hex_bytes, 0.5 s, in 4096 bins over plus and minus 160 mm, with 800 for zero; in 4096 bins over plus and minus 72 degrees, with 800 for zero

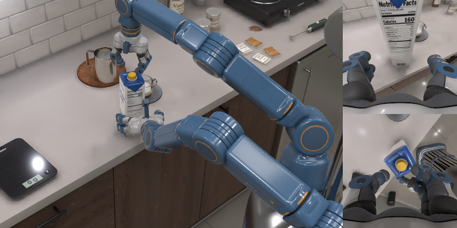R -82 1051 1451, -1 100 0, 96 1 -29, 37, tips 0 -31 115, 16 29 116, -15 30 117. L -50 1205 1369, -30 40 87, 94 -1 33, 105, tips 0 64 116, 15 -63 117, -15 -63 117. Camera 2240, 3 65 76, 100 -4 0

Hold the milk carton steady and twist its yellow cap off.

8007F78057F580C805A6B80080080080080080080080080081280C85F8008008001F48007CA801800834801800834801
